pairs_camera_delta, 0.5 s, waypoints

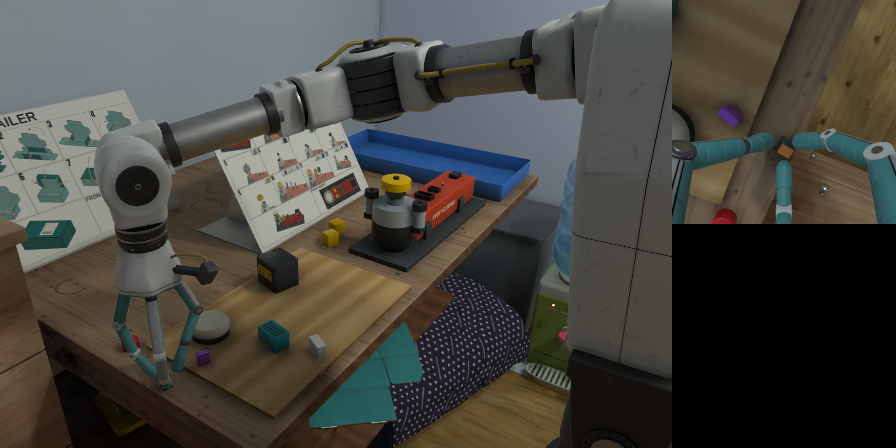R -238 205 767, 0 90 44, -67 32 -67, 21, tips 0 -17 200, 14 8 200, -15 8 200. Base. Camera 1297, 0 -90 -44

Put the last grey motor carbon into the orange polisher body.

position x=+0 y=+4 z=+2 rotation rx=+0.0 ry=+0.0 rz=+0.0 grip=-21 thumb thumb_x=+0 thumb_y=+9 thumb_z=-1 index index_x=-11 index_y=-7 index_z=-2 middle middle_x=+10 middle_y=-6 middle_z=-2 | base forward=+0 left=+0 turn_left=+0.0
